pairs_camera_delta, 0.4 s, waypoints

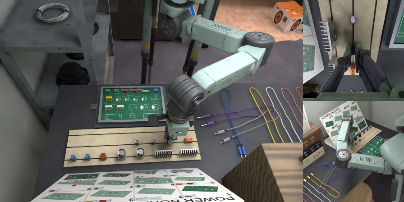R 67 125 715, -7 59 81, -8 -81 58, 7. Base. Camera 694, 6 -59 -81

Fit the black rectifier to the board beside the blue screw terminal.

position x=-37 y=-125 z=+62 rotation rx=-0.1 ry=+0.4 rz=+0.3 grip=-7 | base forward=+0 left=+0 turn_left=+0.0
